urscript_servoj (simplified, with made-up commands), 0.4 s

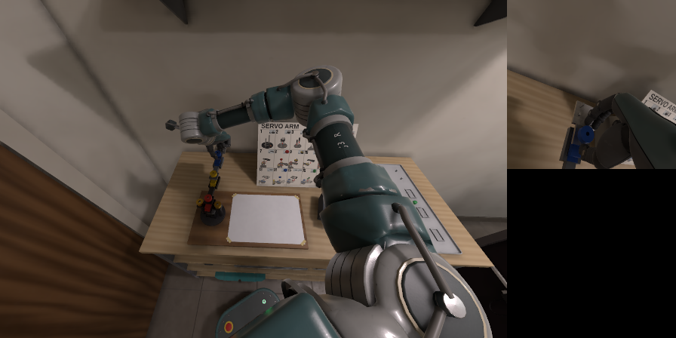R joints 99 31 -114 92 62 -85 115, 617 -153 209, 0 -1 -100, 65 -76 1, 30, tips 14 25 124, 24 69 125, 6 70 126, -10 41 63, -22 40 56. Torso joints 772. Base. Head -29 50. Camera 121 -42 689, 56 -31 -77, -49 -87 0
servoj([1.7222, 0.5422, -1.9891, 1.6051, 1.0755, -1.4833, 2.0116])
rq_move(176)
set_thumb([0.014, 0.025, 0.124])
set_index([0.024, 0.069, 0.125])
set_middle([0.006, 0.070, 0.126])
set_ring([-0.010, 0.041, 0.063])
set_little([-0.022, 0.040, 0.056])
set_torso([0.772])
set_base([0.000, 0.000, 0.0000])
set_head([-0.5071, 0.8714])

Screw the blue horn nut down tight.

servoj([1.7210, 0.5422, -1.9879, 1.6049, 1.0763, -1.4843, 2.0167])
rq_move(207)
set_thumb([0.015, 0.033, 0.124])
set_index([0.024, 0.060, 0.125])
set_middle([0.006, 0.060, 0.125])
set_ring([-0.010, 0.040, 0.065])
set_little([-0.021, 0.039, 0.059])
set_base([0.000, 0.000, 0.0001])
set_head([-0.5058, 0.8721])
